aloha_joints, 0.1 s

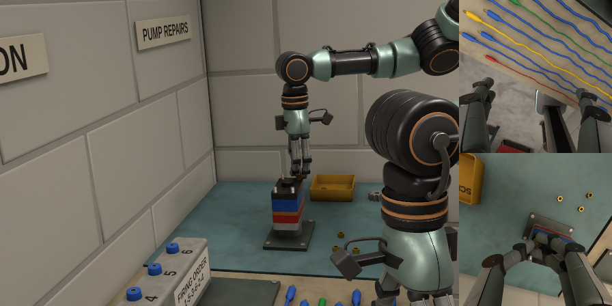R joints 7 37 83 36 -91 -91, 447 -473 141, 0 0 -100, 5 100 0, 0, tips 0 -10 144, 12 9 147, -12 -2 142. L joints 24 0 77 0 -101 90, 545 236 163, 0 0 -100, 0 -100 0, 126, tips 0 75 145, 12 -74 147, -12 -74 147. Torso joints 897. Base. Camera 789 686 521, -15 -95 -26, -98 18 -8
[0.418, -0.001, 1.349, -0.002, -1.767, 1.571, 1.00, 0.000, 0.075, 0.145, 0.012, -0.074, 0.147, -0.012, -0.074, 0.147, 0.119, 0.640, 1.448, 0.630, -1.588, -1.590, 0.00, 0.000, -0.010, 0.144, 0.012, 0.009, 0.147, -0.012, -0.002, 0.142, 0.897, 0.000, 0.000, 0.000]

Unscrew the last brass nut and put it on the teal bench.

[0.417, -0.001, 1.351, -0.002, -1.768, 1.571, 1.00, 0.000, 0.075, 0.145, 0.012, -0.074, 0.147, -0.012, -0.074, 0.147, 0.120, 0.637, 1.446, 0.630, -1.590, -2.094, 0.00, 0.000, -0.001, 0.140, 0.012, -0.002, 0.142, -0.012, -0.002, 0.142, 0.897, 0.000, 0.000, 0.000]
